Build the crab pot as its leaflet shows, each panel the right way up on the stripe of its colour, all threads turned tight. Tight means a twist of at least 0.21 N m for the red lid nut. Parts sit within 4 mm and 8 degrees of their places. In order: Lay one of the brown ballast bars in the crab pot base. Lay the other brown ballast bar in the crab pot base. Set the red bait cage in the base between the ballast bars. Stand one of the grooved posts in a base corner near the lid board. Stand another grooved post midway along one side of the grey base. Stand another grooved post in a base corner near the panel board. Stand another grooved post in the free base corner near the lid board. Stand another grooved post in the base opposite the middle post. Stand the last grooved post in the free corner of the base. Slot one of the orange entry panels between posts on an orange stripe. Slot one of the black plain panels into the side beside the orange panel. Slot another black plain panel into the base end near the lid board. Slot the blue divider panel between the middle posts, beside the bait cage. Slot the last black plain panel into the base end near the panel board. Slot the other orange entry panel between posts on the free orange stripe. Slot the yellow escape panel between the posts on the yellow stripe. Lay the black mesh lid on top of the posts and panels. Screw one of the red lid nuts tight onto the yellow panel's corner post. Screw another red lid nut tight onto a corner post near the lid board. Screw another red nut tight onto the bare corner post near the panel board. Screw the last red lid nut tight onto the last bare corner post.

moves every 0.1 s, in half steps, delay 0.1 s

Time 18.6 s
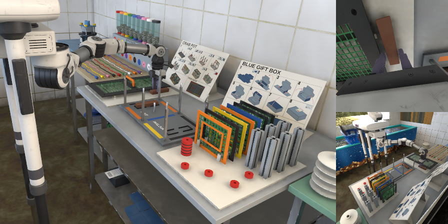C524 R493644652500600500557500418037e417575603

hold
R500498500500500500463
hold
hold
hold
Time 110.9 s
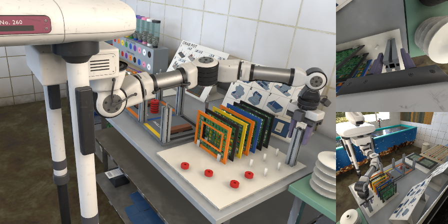C524 R626621482500600500555500417047e537567502

R500500498500500500460
hold
R500500500500500500460
R500500500500500500470
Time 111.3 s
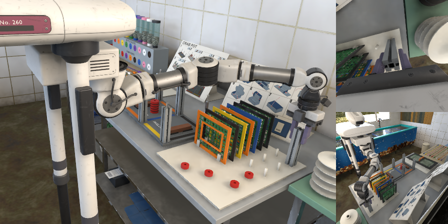C524 R625621481500600500555500417030e537567502

hold
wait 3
R500480500
R500456500
R500426500
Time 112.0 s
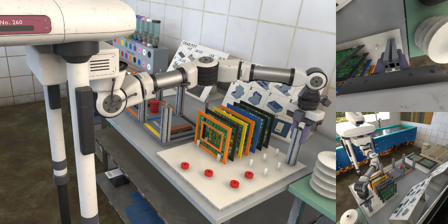C524 R626618482500600500555500417030e537565501

R496406502
R489394509
R477394514
R463402526
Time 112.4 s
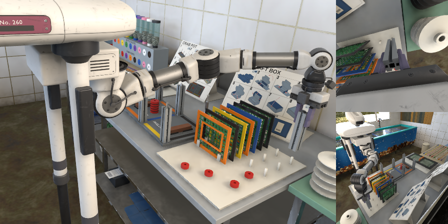C524 R624599483500600500555500417030e536556498

R449414536
R434430545
R423446552500502500500
R416464559
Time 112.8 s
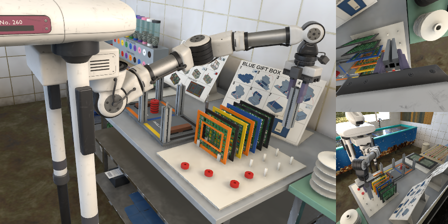C524 R612582491500600501555500416030e525546511

R410476562
R408486562
R408490562498502502500
R410492562
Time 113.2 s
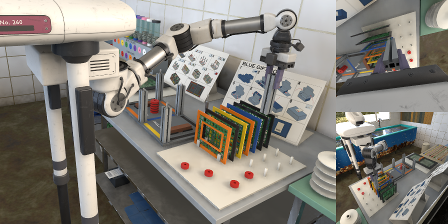C524 R594577504501600501554500416030e507542527

R410492562
R410490562500502500500
R408490562
R408490564
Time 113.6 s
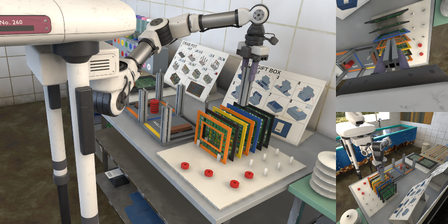C524 R575575517501600501553500415030e487541538

R410492562498502502500
R414492559e416512527
R419492555
R436492545500500500500
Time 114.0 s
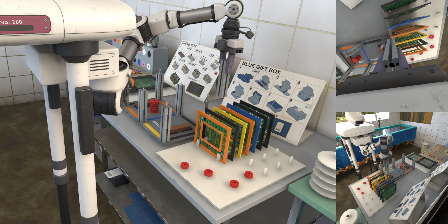C524 R556573530500600500552500415030e469542544

R457494529
R479498514
hold
hold
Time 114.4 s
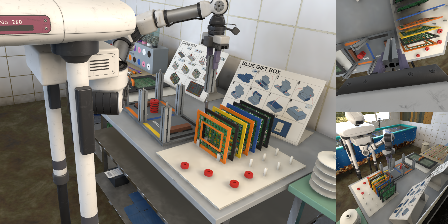C524 R548573535500600500552500414030e463543545

hold
R500508500500502500500
R498518502
R498520502
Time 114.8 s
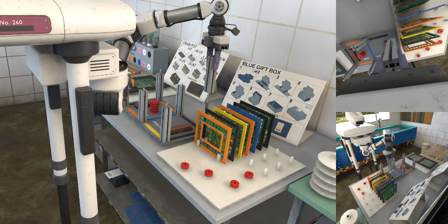C524 R549574535500600500551500414030e463544545

R500516500
R500514500
R500512500
hold
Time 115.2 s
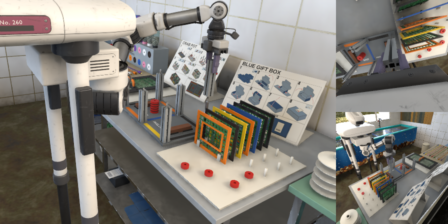C524 R548577535500600500551500414030e462545546

hold
hold
R500514500
R500532500
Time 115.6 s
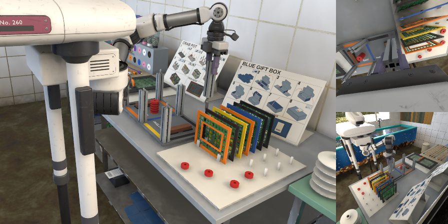C524 R548578535500600500551500414030e462546546

R500548500
R500558500
R500574500
R500586500
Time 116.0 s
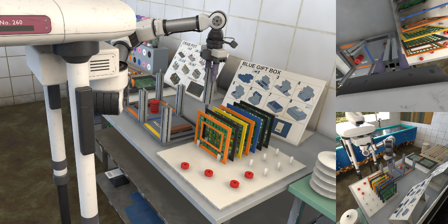C524 R548591535500600500551500414030e461551549

R500594500
R500592500
R500584500
R500570500
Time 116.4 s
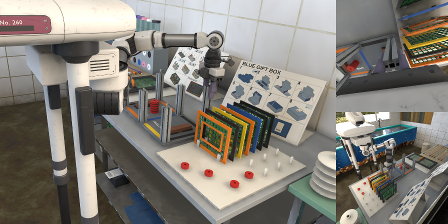C524 R549608535500600500551500414030e460560551

R500550500
R500530500
R500520500
R500514500
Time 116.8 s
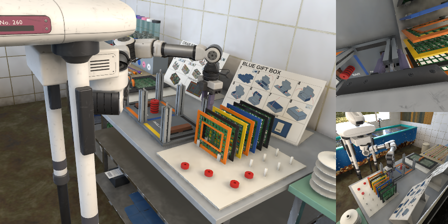C524 R549618535500600500551500414030e459564552

hold
hold
R500502500500500500514
hold
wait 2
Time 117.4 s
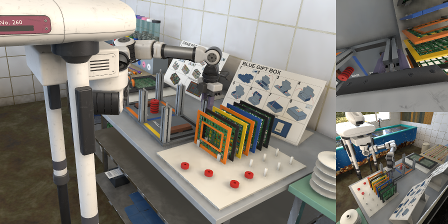C524 R549619535500600500551500414030e459564552

R500502500
hold
R500496500
R500478500
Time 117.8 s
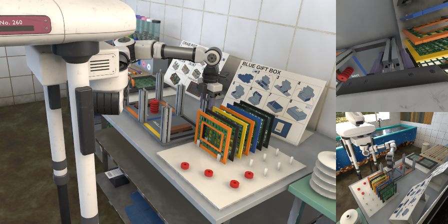C524 R549619535500600500551500414044e459564552

R500456500500502500500e502484496
R502426498500504500500e505472493
R507408493500510500500e513464491
R520406482500528500500
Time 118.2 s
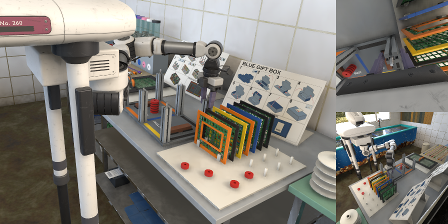C524 R549608535500600500549500413044e461559551

R533424466500546500500
R545454455500564500500
R553484448500576502484
R556508444500580500500
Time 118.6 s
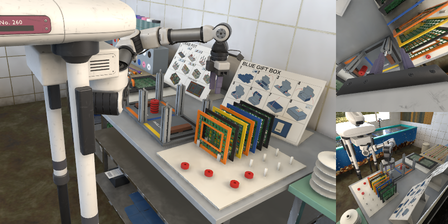C524 R558594526500600500507500400044e472556549

R556522444500582500500
R556530444500582500500
R556532444500582500500e565514483
R555534446500578500500e558498478
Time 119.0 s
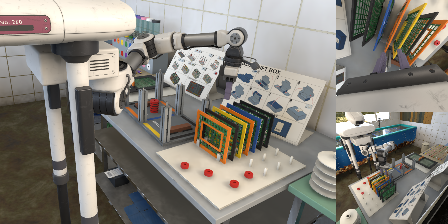C524 R568599515500600500456500410028e487560546

R551530450500574500500
R540522462500558498500
R527516473500540498500
R515508486500520500500
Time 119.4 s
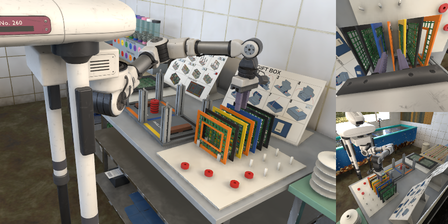C524 R578605506500600500420500441028e496561542

hold
hold
hold
hold
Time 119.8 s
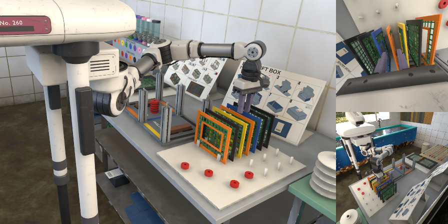C524 R579605505500600500416500445028e498561542

hold
R498516498
R498534496500498498500
R498546496
R500548500
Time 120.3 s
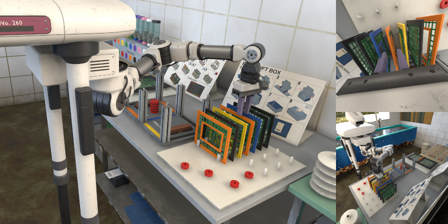C524 R578610504500600500417500444028e497564543

R500546500
R500538500
R500522500
R500508500
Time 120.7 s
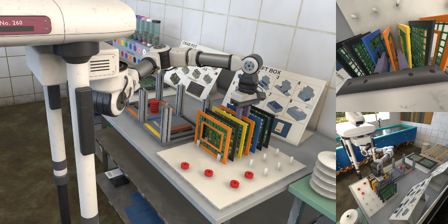C524 R578619504500600500417500444028e497568543

hold
R500500500500500500472
hold
hold
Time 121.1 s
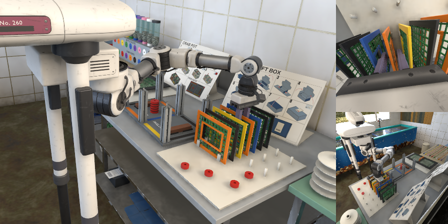C524 R578619504501600500417500444017e497568544

hold
hold
hold
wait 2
R500480500
